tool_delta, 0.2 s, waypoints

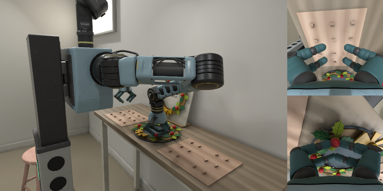R 75 382 809, 5 99 13, -93 0 36, 12, tips 19 -14 107, 19 15 108, -19 5 107, -19 -5 107. L -120 311 1156, 0 100 0, 85 0 52, 36, tips 19 26 110, 19 -27 111, -19 -26 111, -19 26 110. Base. Camera 397, 0 22 98, 100 -1 0

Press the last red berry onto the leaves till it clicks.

R501500507500500500488t500511493i500483486m500486486r500515486 L500500500t500500500i500500500m500500500r500500500 B500500500
